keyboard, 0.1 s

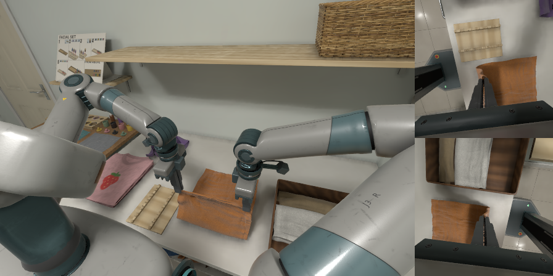R 94 544 413, 2 100 8, -37 8 -93, 3. L -142 544 504, 3 100 7, 37 -8 93, 5. Base. Camera 1533, -4 54 84, 100 7 0

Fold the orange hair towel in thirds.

R> a1 f4 s2 k1 x2 L> a1 f4 s3 k1 x2
